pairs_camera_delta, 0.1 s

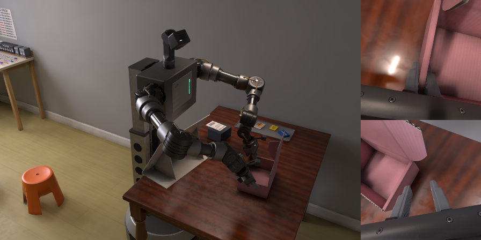R 356 306 1583, 57 58 58, 25 55 -80, 36. L 444 240 1889, 42 87 26, -43 44 -78, 10. Base. Camera 1184, 1 -87 -50

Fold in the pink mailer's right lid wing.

R: position x=+12 y=+9 z=-18 rotation rx=+0.7 ry=-5.4 rz=-7.8 grip=-36 | L: position x=+0 y=+1 z=+0 rotation rx=+0.0 ry=+0.0 rz=+0.1 grip=-1 | base forward=+0 left=+0 turn_left=+0.0
